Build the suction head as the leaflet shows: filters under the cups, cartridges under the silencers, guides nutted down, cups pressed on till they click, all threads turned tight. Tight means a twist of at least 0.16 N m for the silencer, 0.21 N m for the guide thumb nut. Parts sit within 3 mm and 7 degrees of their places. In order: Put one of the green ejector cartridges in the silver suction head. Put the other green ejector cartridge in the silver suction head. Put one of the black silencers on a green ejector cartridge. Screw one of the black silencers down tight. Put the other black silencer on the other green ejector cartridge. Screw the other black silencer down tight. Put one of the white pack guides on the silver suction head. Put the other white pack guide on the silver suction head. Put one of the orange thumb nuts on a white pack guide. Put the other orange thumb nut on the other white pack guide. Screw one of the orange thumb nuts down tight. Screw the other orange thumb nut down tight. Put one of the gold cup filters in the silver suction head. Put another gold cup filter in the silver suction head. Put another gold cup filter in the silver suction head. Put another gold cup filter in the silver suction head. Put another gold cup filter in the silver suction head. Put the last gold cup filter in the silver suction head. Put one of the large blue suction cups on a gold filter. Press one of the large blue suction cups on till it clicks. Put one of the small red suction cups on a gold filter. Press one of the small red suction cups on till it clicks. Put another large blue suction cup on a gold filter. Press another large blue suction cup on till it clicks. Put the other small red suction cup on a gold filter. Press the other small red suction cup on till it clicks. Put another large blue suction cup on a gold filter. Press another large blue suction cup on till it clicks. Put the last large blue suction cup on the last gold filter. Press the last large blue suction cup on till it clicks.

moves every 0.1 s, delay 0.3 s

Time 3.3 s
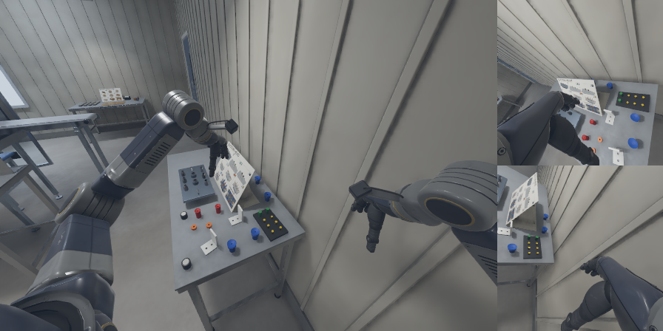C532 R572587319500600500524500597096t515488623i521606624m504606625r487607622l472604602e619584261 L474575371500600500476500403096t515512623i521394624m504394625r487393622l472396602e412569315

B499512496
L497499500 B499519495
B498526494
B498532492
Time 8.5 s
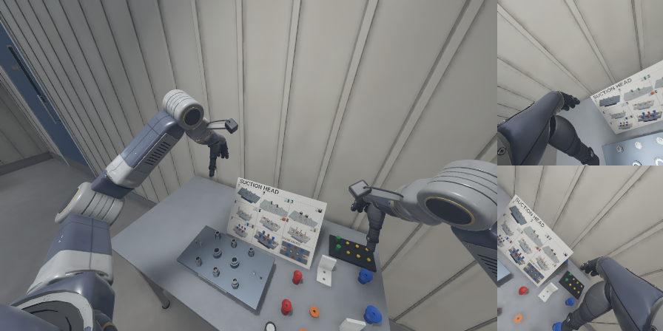C532 R572587319500600500524500597096t515488623i521606624m504606625r487607622l472604602e621583259 L474575371500600500476500403096t515512623i521394624m504394625r487393622l472396602e414569311

R502500498 B535540469
B532536472
B529532475
B525528479
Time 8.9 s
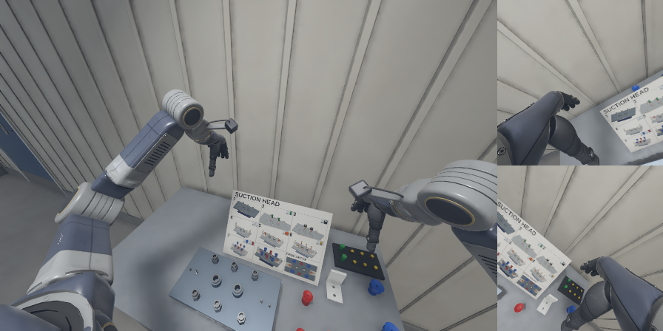C532 R572587319500600500524500597096t515488623i521606624m504606625r487607622l472604602e619583260 L474575371500600499476499403096t515512623i521394624m504394625r487393622l472396602e413569314

B521524482
B516519486
B512514489
B508509493
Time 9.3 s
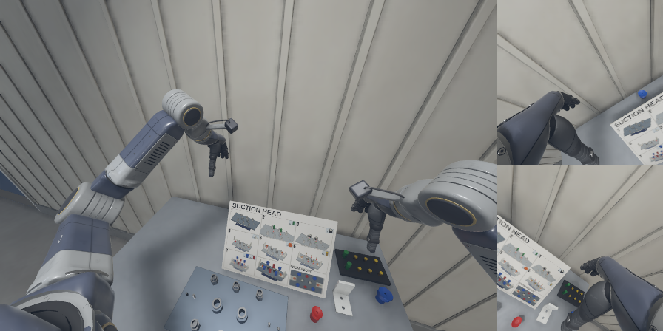C532 R572587318500600500524500597096t515488623i521606624m504606625r487607622l472604602e619583260 L474575371500600500476500403096t515512623i521394624m504394625r487393622l472396602e413569315

hold
hold
hold
hold
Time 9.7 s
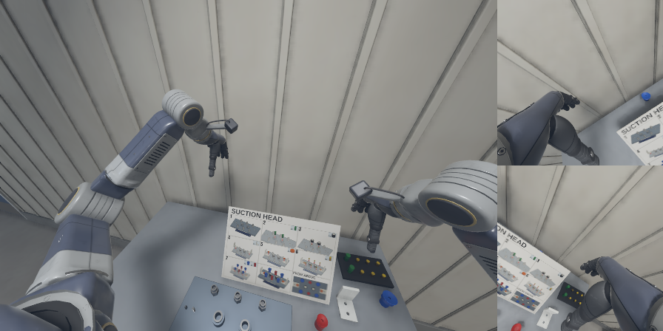C532 R572587318500600500524500597096t515488623i521606624m504606625r487607622l472604602e619583260 L474575371500600499476499403096t515512623i521394624m504394625r487393622l472396602e413569314

hold
hold
hold
hold
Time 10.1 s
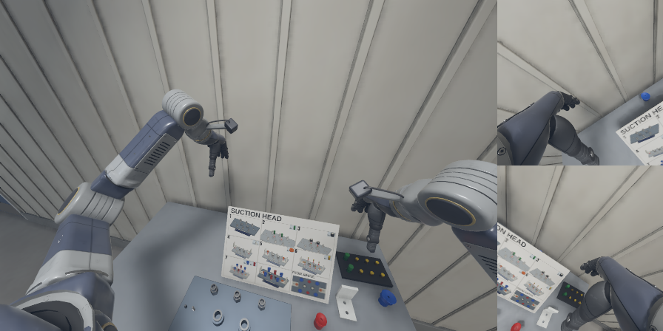C532 R572587319500600500524500597096t515488623i521606624m504606625r487607622l472604602e619583261 L474574371500600500476500403096t515512623i521394624m504394625r487393622l472396602e412569316

hold
hold
Ri499500500m500495500r500499500
Ri497500500m500471496r500482501l500495503
